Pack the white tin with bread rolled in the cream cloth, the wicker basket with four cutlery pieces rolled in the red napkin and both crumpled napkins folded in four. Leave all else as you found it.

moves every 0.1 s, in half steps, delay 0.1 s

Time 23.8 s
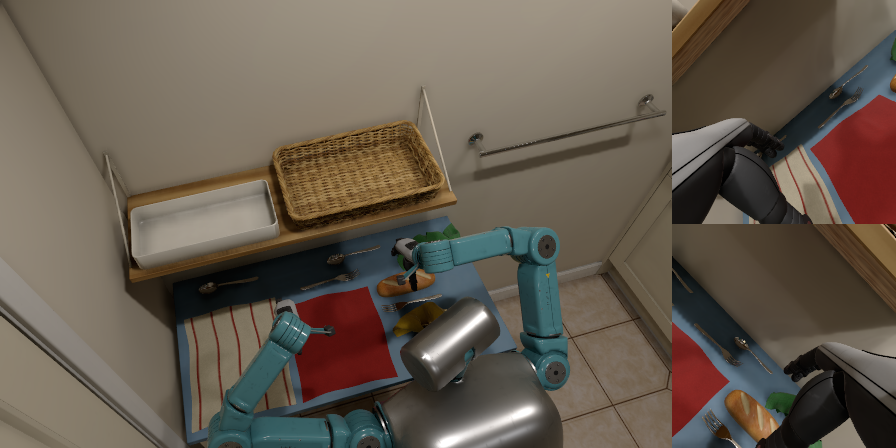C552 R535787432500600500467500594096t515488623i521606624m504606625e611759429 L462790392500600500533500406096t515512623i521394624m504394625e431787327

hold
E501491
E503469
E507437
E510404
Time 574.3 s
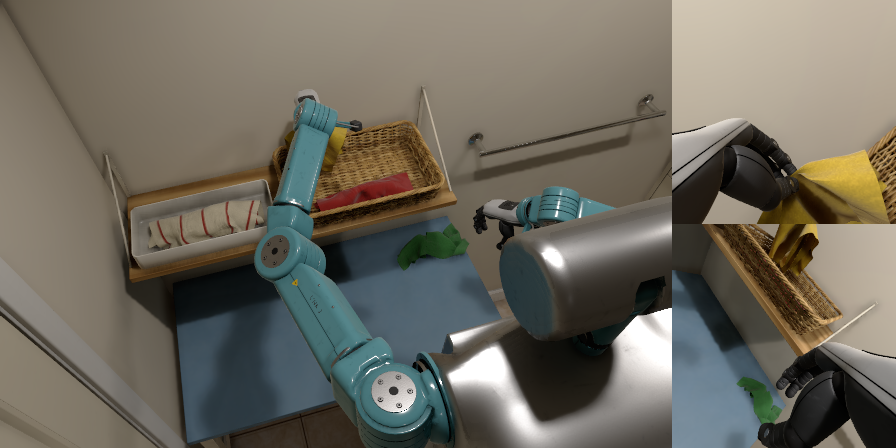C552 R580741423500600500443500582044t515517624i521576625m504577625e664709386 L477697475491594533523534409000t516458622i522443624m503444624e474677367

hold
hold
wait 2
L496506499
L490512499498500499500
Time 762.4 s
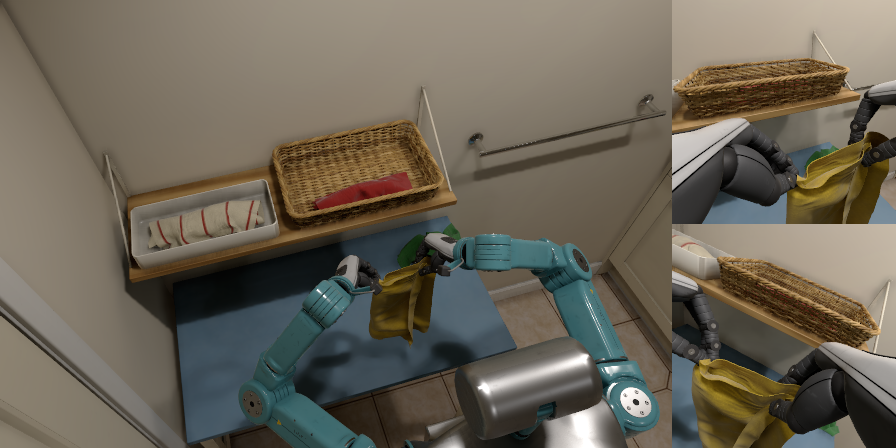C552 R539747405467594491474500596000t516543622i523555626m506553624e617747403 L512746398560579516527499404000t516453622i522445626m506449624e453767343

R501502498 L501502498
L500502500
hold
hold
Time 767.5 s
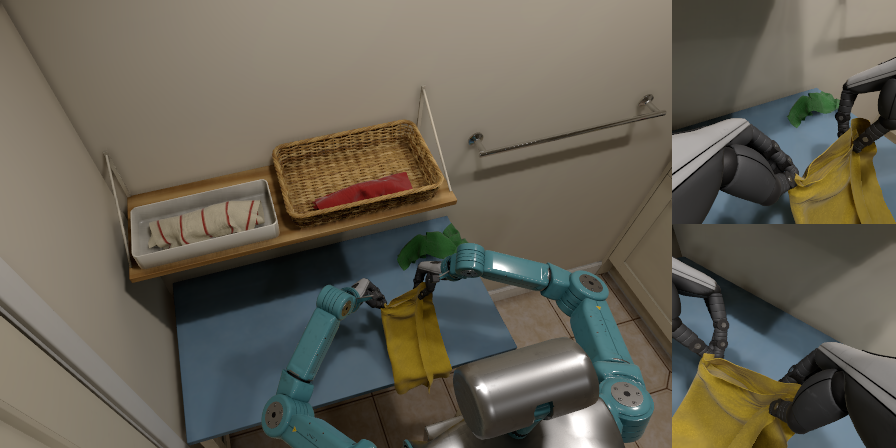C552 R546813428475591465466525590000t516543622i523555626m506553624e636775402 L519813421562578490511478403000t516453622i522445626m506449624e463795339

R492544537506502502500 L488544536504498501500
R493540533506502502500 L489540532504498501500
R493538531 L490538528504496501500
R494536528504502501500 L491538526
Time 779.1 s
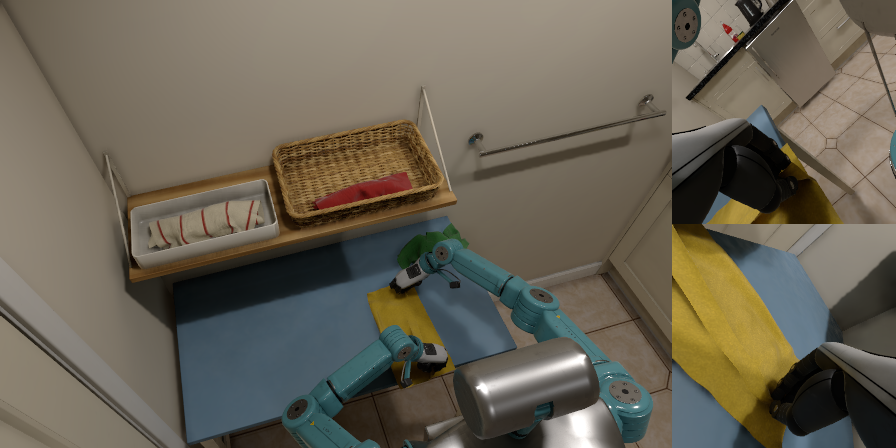C552 R540844451494598520404500473000t516544621i522556624m504554623e611783398 L552842385500600500403500474000t516456621i521444624m504446622e472804340

Rt504526486i498480491m501493497 Lt504474486i499521491m501506498
Rt504526486m501493497 Lt504473485i499521490m501507497
Rt505526486i498480490m501492497 Li500523489
Lt503474486m500508496
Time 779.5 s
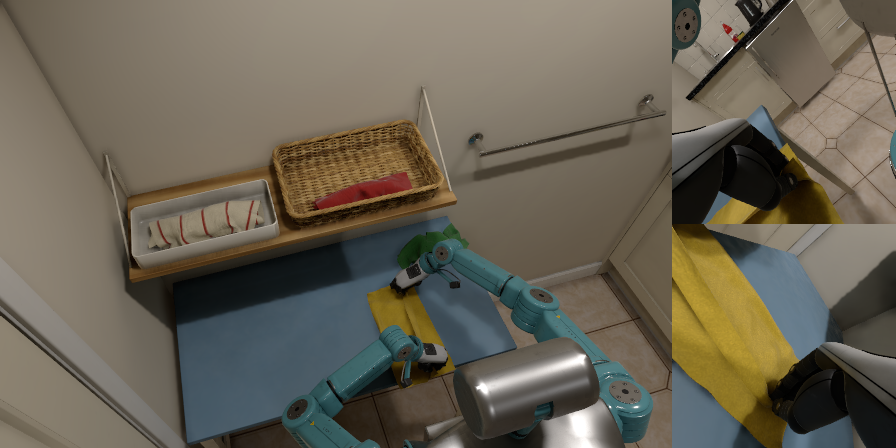C552 R540844451494598520404500473000t514547621i521555624m505553623e611783398 L552842385500600500403500474000t518454621i520443625m505448622e472804340

Rt505526485i499478489m500491496
Li498524489
Rt506526485m500490495
Ri499477489 Lt501474485i498525488
Lt501474485m500504498
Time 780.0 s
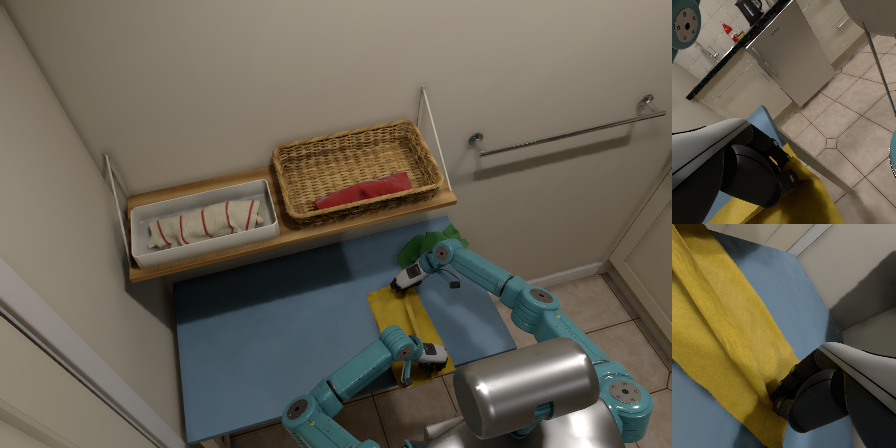C552 R540844450494598520404500473000t514547621i521554625m505553624e611783398 L552842385500600500403500474000t519453621i522442625m504451621e472804340

hold
Rt506527484m500490495 Li499526488
hold
R498498499 L501498498
R492486500503500503500m501490495 L501486498
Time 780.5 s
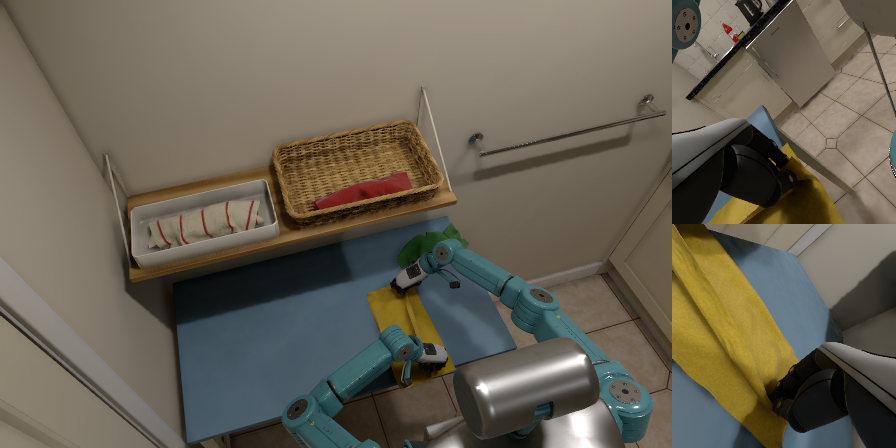C552 R540844450494598520404500473000t514547621i522553624m504552624e611783398 L552842385500600500403500474000t518453621i520442625m504451621e472804340

R484472498509500507500 L499472498502498501500m501505499
R478464496510498507500t506528484i498478488 L495464495502496501500
R476464495510498507500 L494464492500496500500m501505498
R474466495510500507500e514488508 L492464492498496499500t502473484i499527487
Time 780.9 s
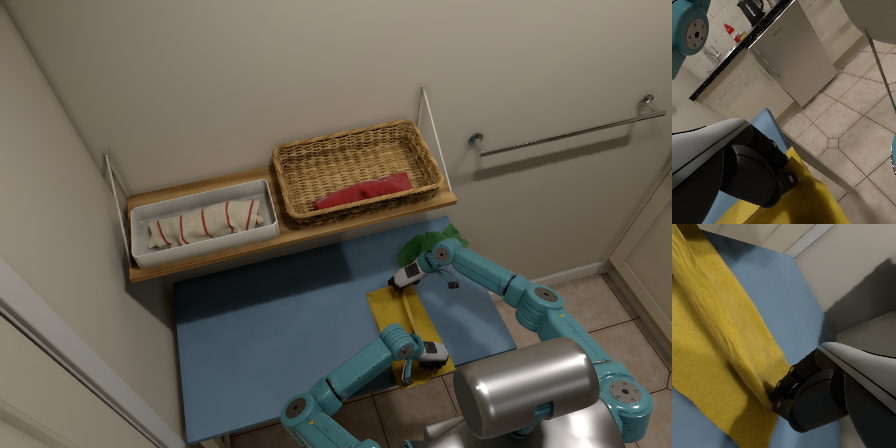C552 R536837450490596526404497472000t514547621i521553625m503552624e615782399 L552835385500600501404500472000t518453621i520442625m505451622e470802340

R472466496510500507500 L490466491
R470466496510498507500 L488466492499498502500
R469466493509498507500 L486468490500498500500
R465468492507498506500 L482470489
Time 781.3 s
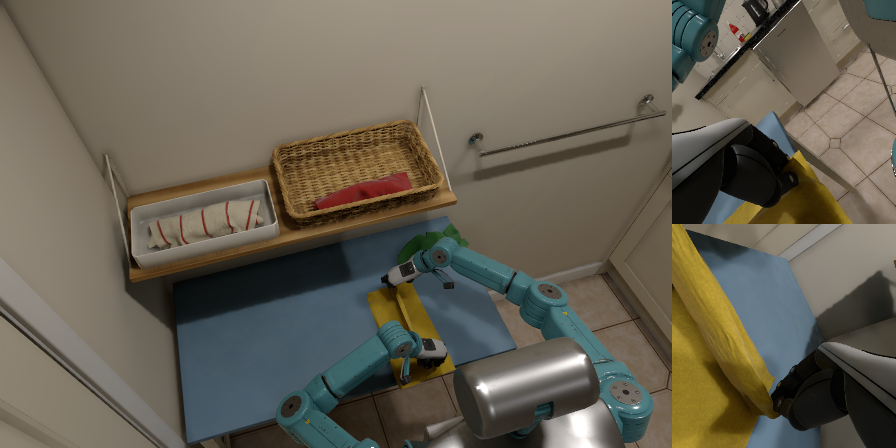C552 R530831448486594532404495472000t514548621i521553625m503554625e616780400 L549829384499600501404500471000t518453621i521442626m505451622e468799341

R459470491505498505500 L477470487
R450470486504498507500 L465470484
R441470481504498507500 L454472479
R435472480502498507500 L444472476
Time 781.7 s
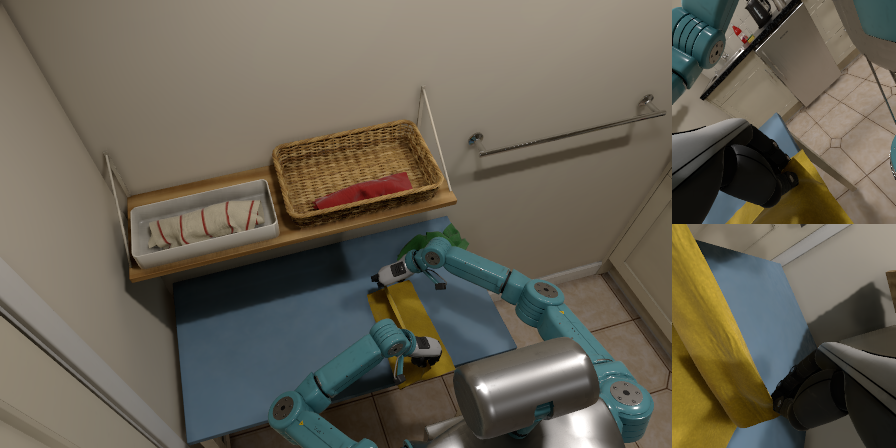C552 R521825445481592534405492470000t514548621i521553625m503554625e610778400 L543823381500600501405500470000t518453621i521442626m505451622e462795338

R433474481503498505500 L439474475
R444476484503500505500 L446478477
R460480489500500506500 L462484481
R487486501500500506500 L490488493497500503500
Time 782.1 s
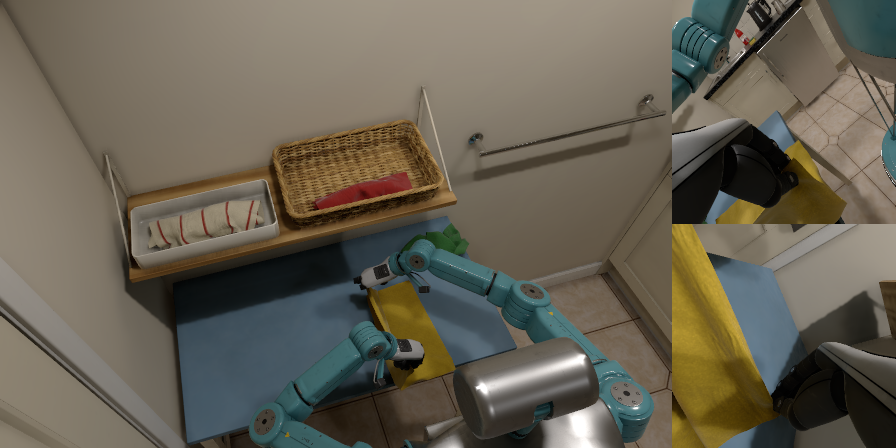C552 R509820441478591535406489469000t514548621i521553625m503554625e602776397 L531818377500600501405500470000t519453621i521442626m505451622e454791330

R514492510501502504500 L516492502498500508500
R536496518501502504500e544502514 L539494511497500512500
R548498522498504506500e554504515 L550498514494500515500e543492568
R550504522498504508500 L554504515494500515500
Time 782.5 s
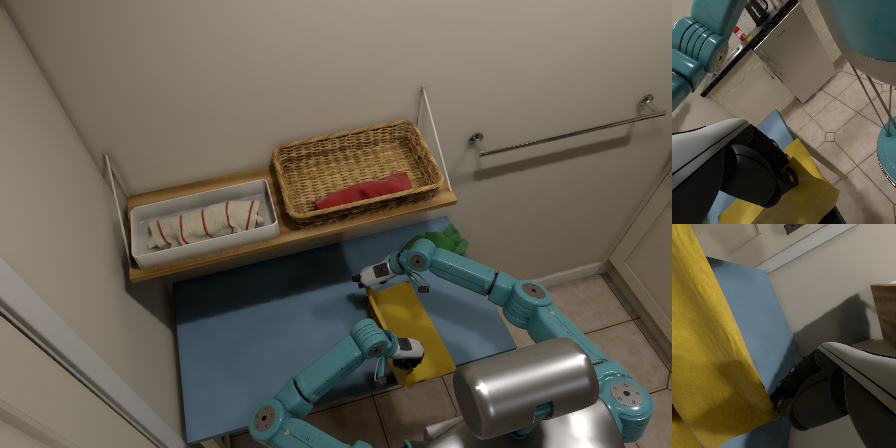C552 R512818442475590534406485469000t514548621i521553625m503554625e609777400 L535816378494600499405494470000t518453621i521442626m505451622e459790339

R548510522496506507500 L552510514494500515500
R546516521494506507500 L548518513494500513500
R546520521494506507500 L548522513496500513500
R544526521496506505500 L547524511496500513500
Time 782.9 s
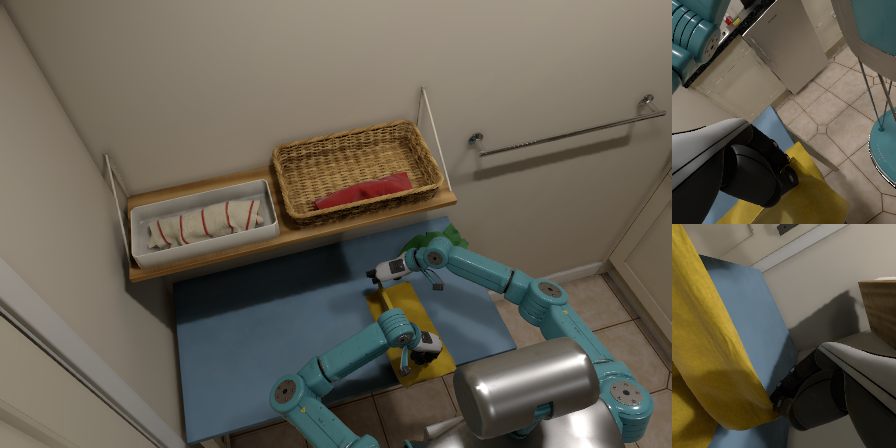C552 R522820445471590532406480474000t514548621i521553625m503554625e618781400 L545818382484599495406483470000t518453621i521442626m505451622e470790350

R542528520496506505500 L545526510496500513500
R538528519497506503500 L542530512496500513500
R536530518497506503500 L540532511496500513500
R533530515497506503500 L539530509494500513500
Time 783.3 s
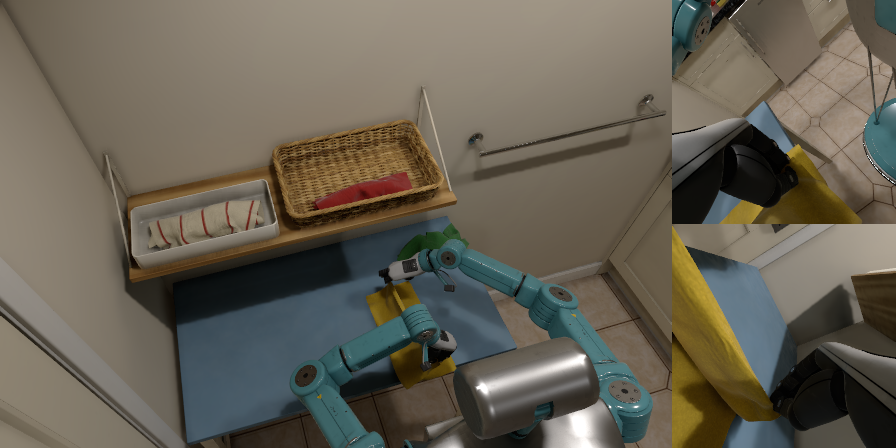C552 R530826448470590531405476478000t514548621i521553625m503554625e625785399 L553824385474596492408473471000t518453621i521442626m505451622e481790357

R531530515497506503500 L535530508495500511500
R527526514497506503500 L531528507497502510500
R525524513498506501500 L527526508497502510500
R522522512498506501500 L526522505498500508500
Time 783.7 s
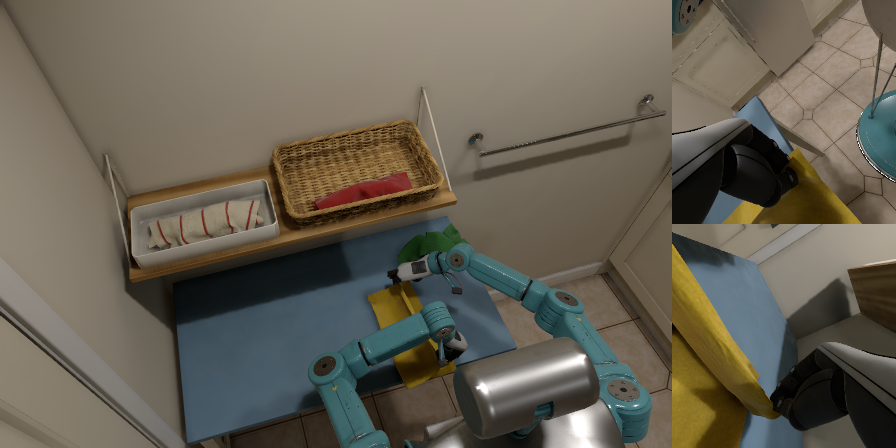C552 R536832450469590529405473482000t514549621i521553625m503554625e628789398 L559830387466593490411464472000t518453621i521442626m505451622e490790361

R522520512498506501500 L524520505498500508500
R520520512497504503500 L520520503498500508500
R518518511499504504500 L520520503498500506500
R516518511499504502500 L518520503498500506500
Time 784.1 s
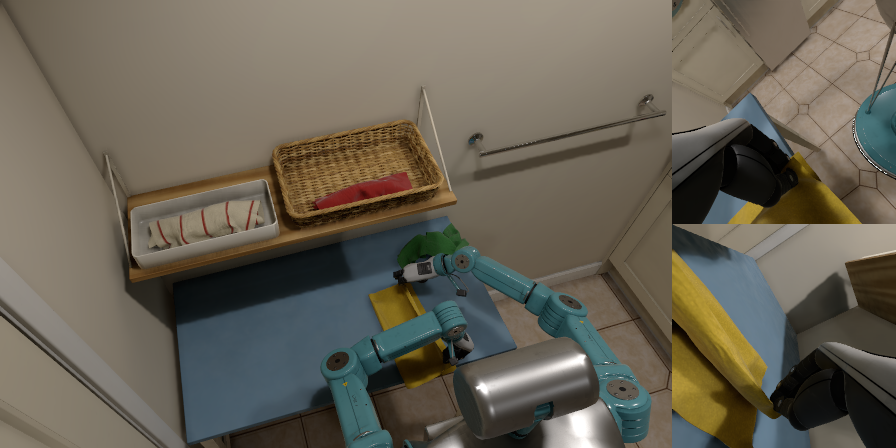C552 R540836452469591528405472486000t514549621i521553625m503554625e630791397 L563833388460591488413459472000t518452621i521442626m505451623e496790363

R512514508499504502500 L516518500498500506500
R509510507 L513510499
R503504505500502500500
R501502504500502500500
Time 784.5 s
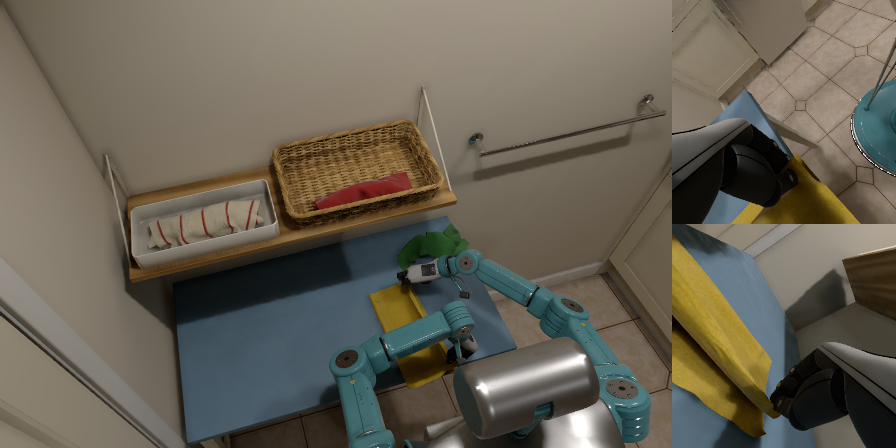C552 R543838453468591528405471488000t514549621i521553625m503554625e631793396 L565836389458590487415456473000t519452621i521442626m505451623e499791364

R499500504
hold
hold
R503502503 L513504499
R507504504502500501500e506496502 L522508502498502499500
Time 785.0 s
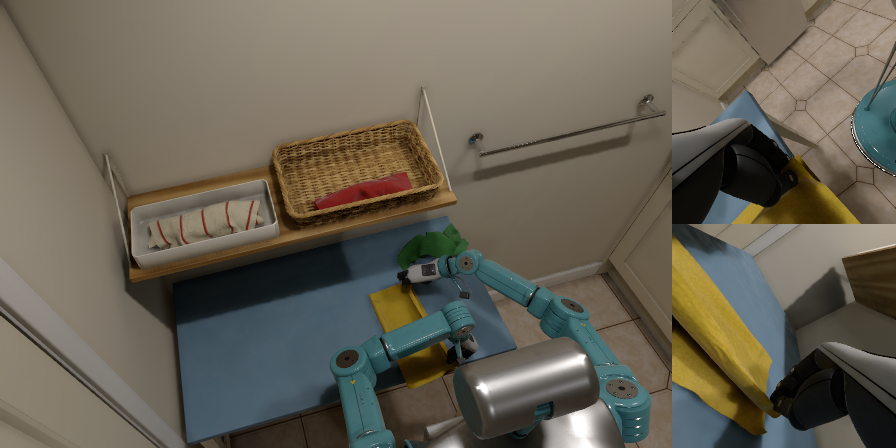C552 R543839453469591528405471488000t514549621i521553625m503554625e631793396 L565836389458590487415456472000t518452621i521442626m505451623e500791364

R509506505 L524512503
R509506507 L520512503
R505510504 L516514502
R505510504498500499500 L514516502e507496504
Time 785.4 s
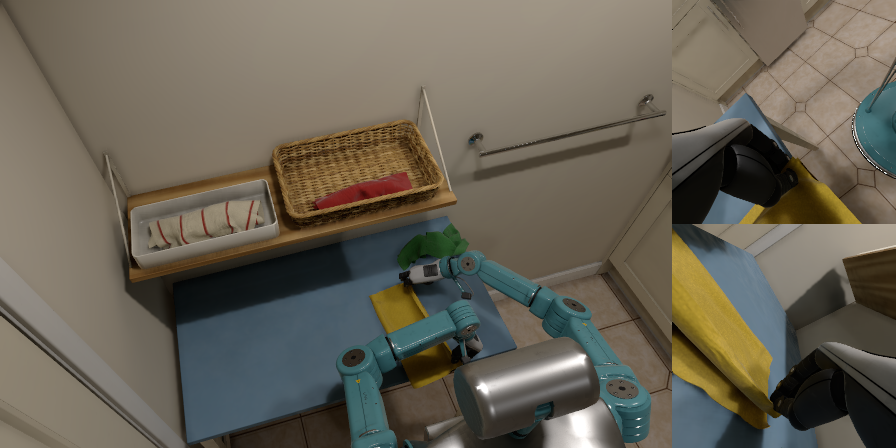C552 R544840453468590528405471488000t514549621i521553625m503554625e633793396 L570838390458590487414456474000t518452621i521442626m505451623e504791364

R505512505496500499500 L513520499e503492505
R503514505496500501500 L508520500e501492502
L504514499e500498500
R499504502
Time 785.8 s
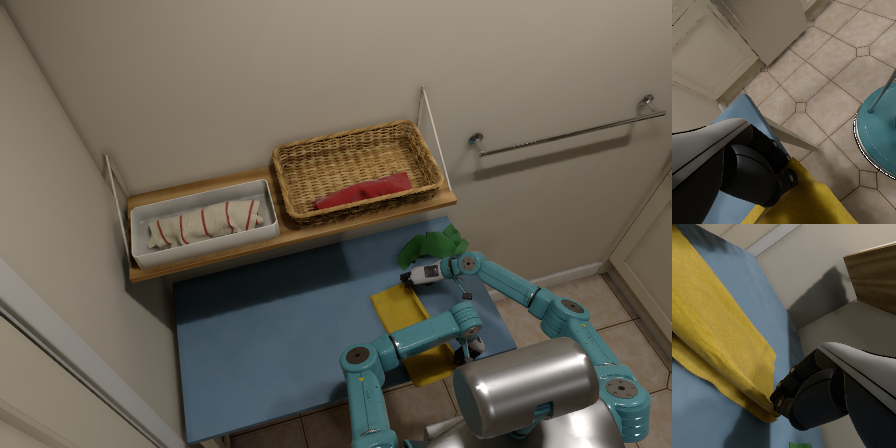C552 R545843453468591526405470489000t514549621i521553625m503554625e631794395 L571842391458590487414456473000t518452621i521442626m505451623e505790365

hold
L502500499
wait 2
R500500500 L500500500
hold
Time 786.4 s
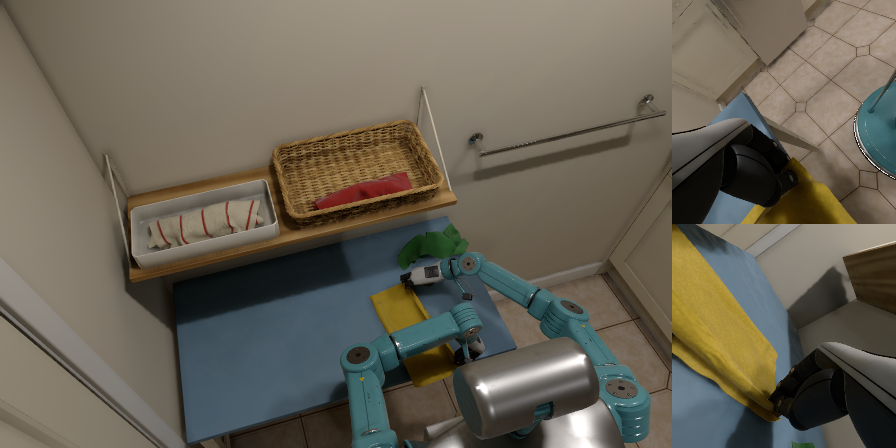C552 R545843453468591526405470489000t514549621i521553625m503554625e632794395 L571842391458590487414456474000t518452621i521442626m505451623e505790365

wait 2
Rt506525485 Lt502473485
Rt505521489i499481491m502490495 L502500499t501478488i498523489m500504497
R501500504t503506497i500492496m501496497 Lt499493497i499513495m499499500e499492504
Rt502491503i500502500m501501500 Lt497507502i499504499m499494502
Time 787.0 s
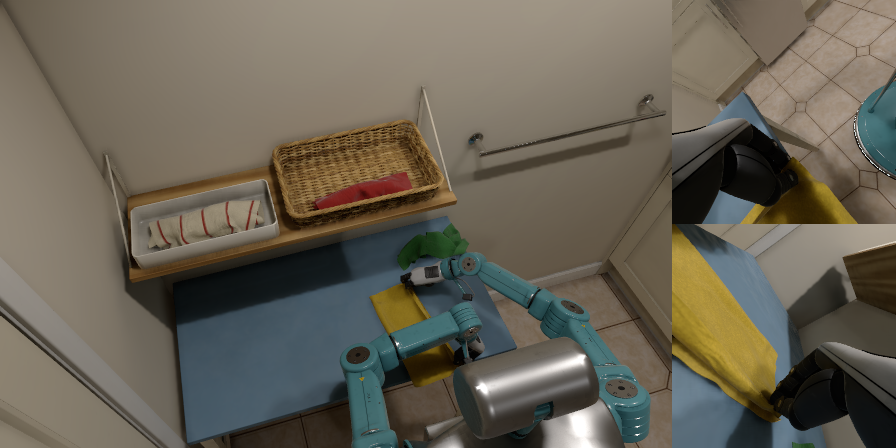C552 R545843453468591526405470489000t514549621i521553625m504554625e632794395 L571842391458590487414456474000t519452621i522442626m505450623e504789365

Rt501488504i500504501m500503500 L502500499t496511504i499501500m500493503
Rt502489504i500504501 L502500501501500498500t496512503i499501499m500492503
Lt498509502m500496501
Rt501494500i500503500m500503500 Li500497500m500497500
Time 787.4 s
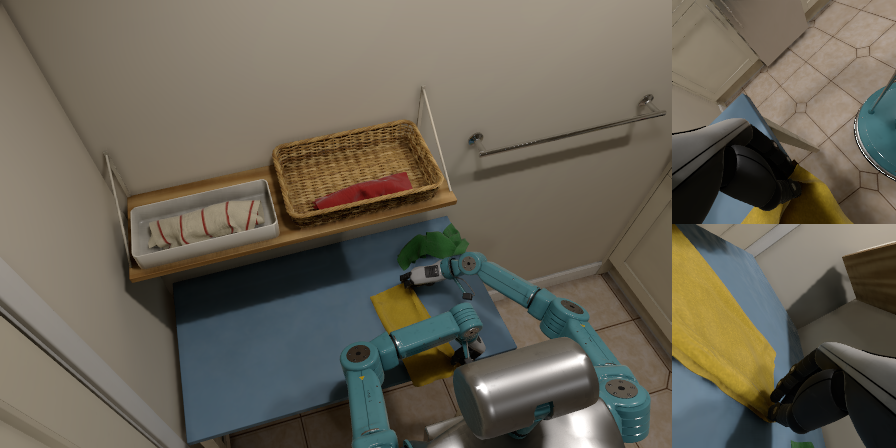C552 R545842453468591526405470489004t515538625i521557625m504557625e631794395 L572842391458590487414457473007t515465625i521443625m504442626e504789366

R502500501t501497500i500501500m499500500 L500498500t500501500i500498501m500499500e498486506
Rt500495500i500503500m500503500 Lt501502499i500496500m500497500e500484506
R502498501t500499500i500501500m500501500 L502496501t501499500i500499500m500499500
R500498500t500497500i500503500m500503500 L502498501t500502500i500497500m500498500
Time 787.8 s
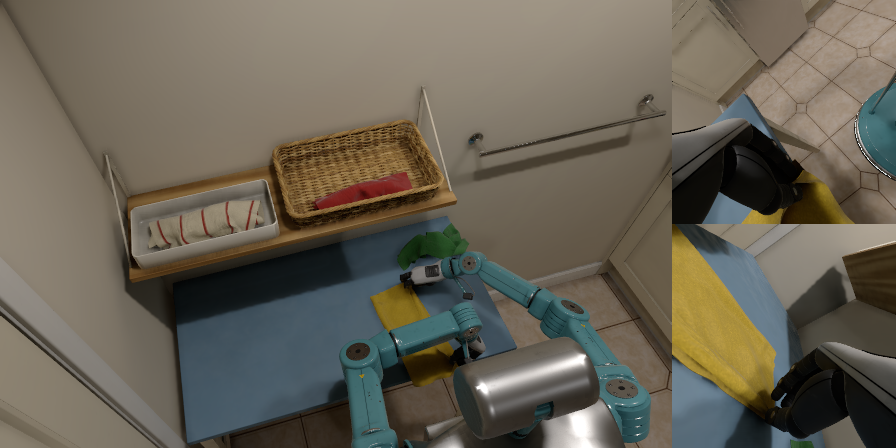C552 R546842453468591526405470489011t515533625i521559625m504560625e631793395 L572842391458590487414456474012t515467624i521440625m504440625e504787366

R500498500
R501496502m500502500 L503498497
R501496504 L505496491m500499500
R498494508 L509496482
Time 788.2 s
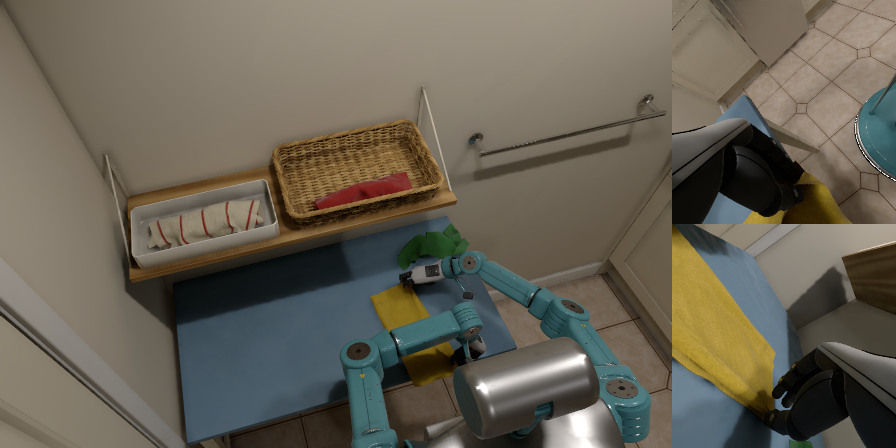C552 R546842454468591526405470489015t515531624i521562625m504562625e631793396 L573841390459590487414457473015t515468624i521438626m504438625e504787366

R497492512i500501500 L511498476
R497488512 L512496472t500501500
R498488508t500499500m500501500 L509494474
R501484504498502499500 L505490476501498498500t500501500i500499500m500499500
